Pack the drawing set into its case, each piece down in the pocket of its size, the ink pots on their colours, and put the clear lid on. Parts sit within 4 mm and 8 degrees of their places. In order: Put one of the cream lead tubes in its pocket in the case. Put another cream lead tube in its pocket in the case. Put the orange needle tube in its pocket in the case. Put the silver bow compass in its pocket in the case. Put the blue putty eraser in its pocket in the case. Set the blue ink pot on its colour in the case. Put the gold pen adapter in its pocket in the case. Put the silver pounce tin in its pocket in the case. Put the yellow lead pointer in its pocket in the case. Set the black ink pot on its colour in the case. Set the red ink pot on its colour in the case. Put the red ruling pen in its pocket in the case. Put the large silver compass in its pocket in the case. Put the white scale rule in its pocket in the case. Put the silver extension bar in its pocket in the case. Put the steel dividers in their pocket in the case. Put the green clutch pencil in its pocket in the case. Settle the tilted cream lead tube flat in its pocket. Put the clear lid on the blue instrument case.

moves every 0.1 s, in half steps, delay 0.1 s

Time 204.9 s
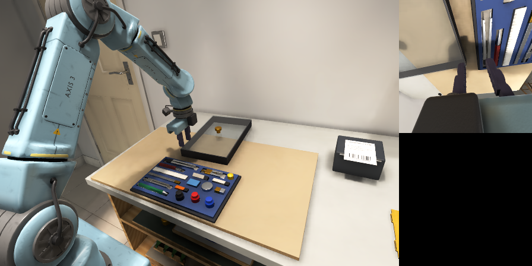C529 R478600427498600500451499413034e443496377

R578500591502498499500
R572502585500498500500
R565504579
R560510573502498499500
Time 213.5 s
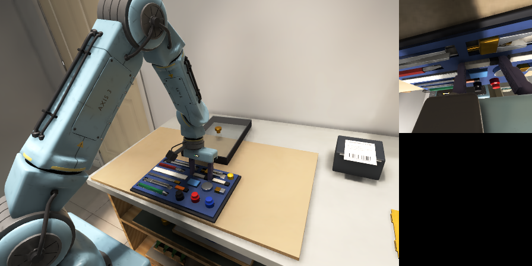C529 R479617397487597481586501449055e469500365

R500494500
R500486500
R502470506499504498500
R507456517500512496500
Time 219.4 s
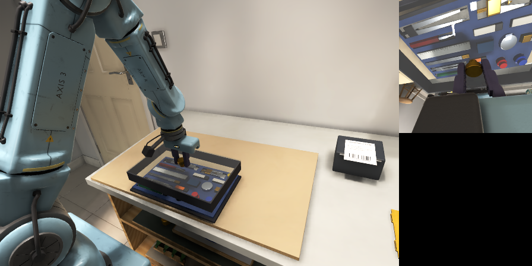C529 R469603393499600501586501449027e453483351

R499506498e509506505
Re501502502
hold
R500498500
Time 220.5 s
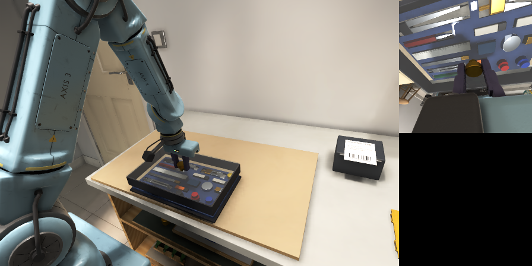C529 R469605392500600501587501450027e454484352

R501508502
R500508500
R500506500
R500506500
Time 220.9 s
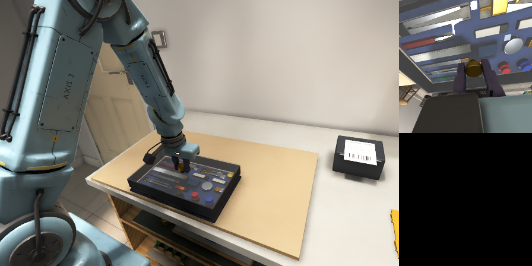C529 R469607392500600501587501450027e455485354

R500508500
R500508500
R500504500
R500504500
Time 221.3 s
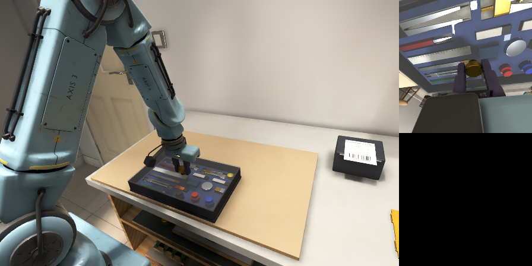C529 R469609392500600501587501450027e456486356

hold
R500498500
hold
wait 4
R500500500500500500510
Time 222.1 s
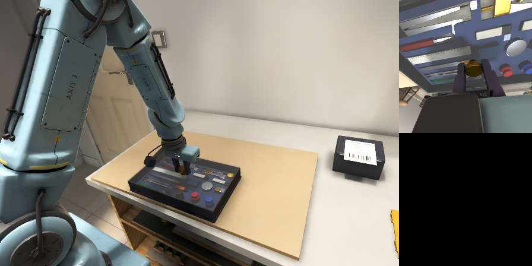C529 R469609392500600501587501450027e456486356

R500500500500500500507
hold
hold
R502498499
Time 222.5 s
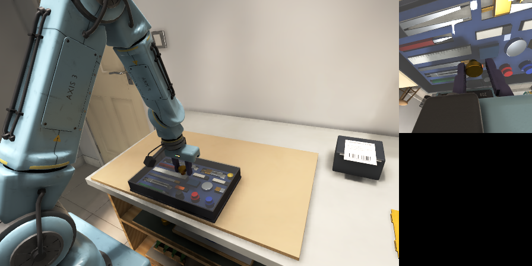C529 R469609392500600501587501450034e456486356

R500490500
R500476500
R499450498
R499428498
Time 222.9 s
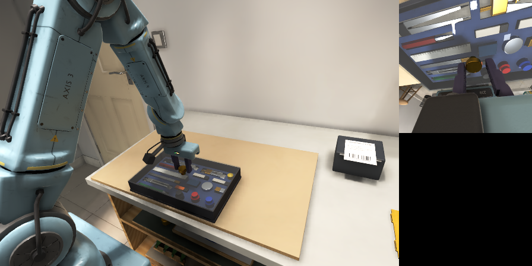C529 R469605392500600501587501450034e455485354

R494420491
R492418486500500500538
R487416479
R486424477
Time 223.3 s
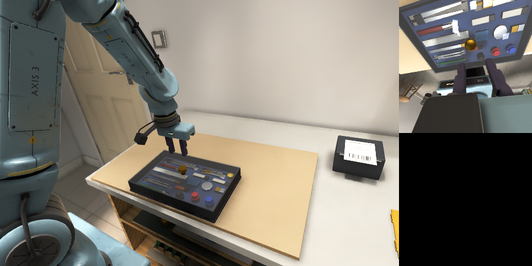C529 R468588390500600501587500450037e446477341

R489444485
R494466491
R498486496
hold
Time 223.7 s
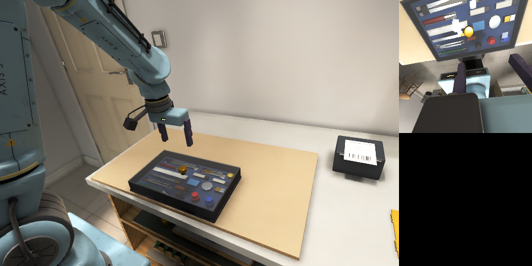C529 R466577387500600501587500451072e437473332

hold
hold
hold
hold
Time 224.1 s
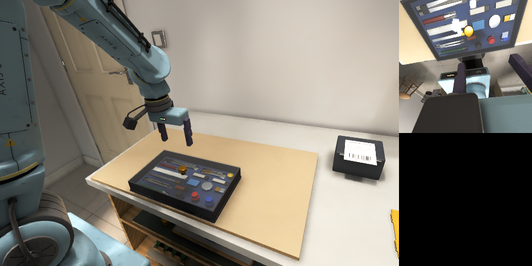C529 R466577387500600501587500450072e437473332

hold
hold
hold
hold
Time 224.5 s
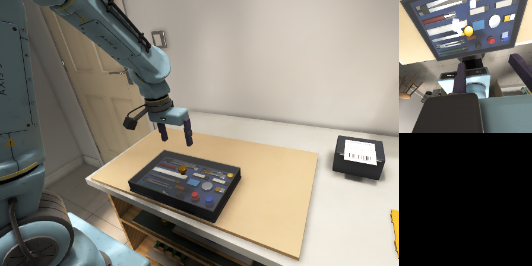C529 R466577387500600501587500451072e437473332

hold
hold
hold
hold
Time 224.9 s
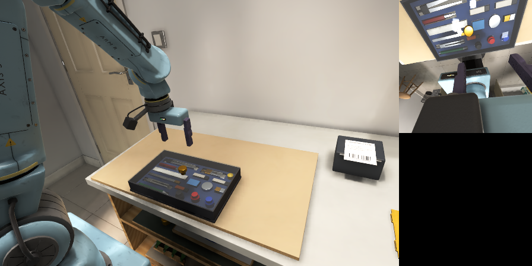C529 R466577387500600501587500451072e437473332

done
